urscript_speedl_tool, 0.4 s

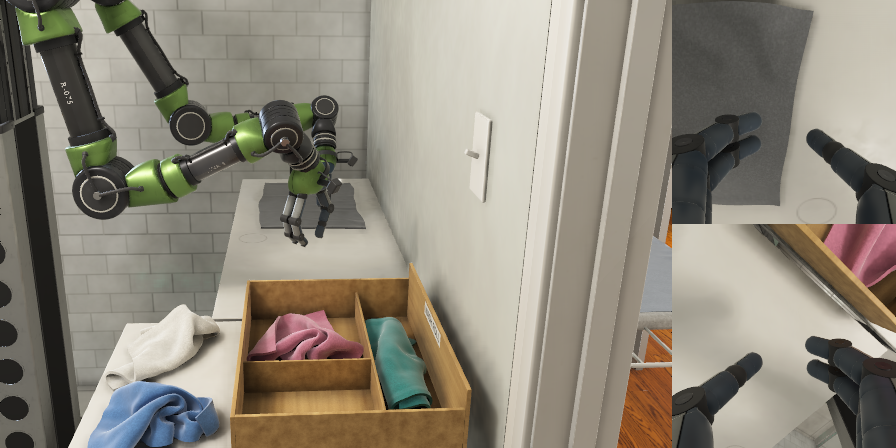R -47 461 1286, 1 100 -1, -66 0 -75, 38, tips 0 -28 146, 12 27 147, -12 27 146. L -24 534 1728, 0 100 0, 7 0 -100, 39, tips 0 29 145, 12 -28 146, -12 -27 146. Base. Camera 602, 0 32 95, 100 -1 0

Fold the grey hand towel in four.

speedl(in_tool([-0.195, -0.130, 0.037, 0.05, -0.01, -0.53]), a=5) # right
rq_move(178) # right
set_thumb([0.000, 0.000, 0.000]) # right
set_index([0.000, 0.000, 0.000]) # right
set_middle([0.000, 0.000, 0.000]) # right
speedl(in_tool([0.031, -0.001, 0.009, 0.00, 0.00, 0.00]), a=5) # left
rq_move(176) # left
set_thumb([0.000, 0.000, 0.000]) # left
set_index([0.000, 0.000, 0.000]) # left
set_middle([0.000, 0.000, 0.000]) # left
set_base([0.000, 0.000, 0.000])
